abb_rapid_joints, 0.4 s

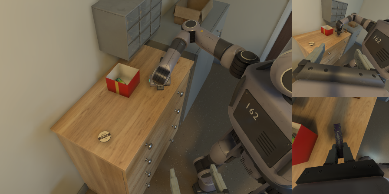R joints 92 74 -105 120 -111 112 149, 321 -457 80, -19 -56 -81, -97 26 5, 22. L joints 60 34 -28 95 -57 84 -41, 427 99 323, -19 -94 -28, -98 19 4, 94. Torso joints 377. Camera 603 270 864, -18 -63 -75, -96 28 0
T_ROB_R: MoveAbsJ [92.2,73.7,-104.8,119.7,-111.2,111.7,148.9], vmax, fine, tool0;
T_ROB_R: g_MoveTo 21.5;
T_ROB_L: MoveAbsJ [60.3,34.0,-28.3,94.7,-57.0,83.9,-40.5], vmax, fine, tool0;
T_ROB_L: g_MoveTo 94.0;
Set_torso [377.2];

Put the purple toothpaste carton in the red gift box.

T_ROB_R: MoveAbsJ [98.5,70.1,-104.1,118.0,-109.8,112.1,131.4], vmax, fine, tool0;
T_ROB_R: g_MoveTo 11.8;
T_ROB_L: MoveAbsJ [60.2,34.1,-28.4,94.8,-57.1,83.8,-40.6], vmax, fine, tool0;
Set_torso [378.4];
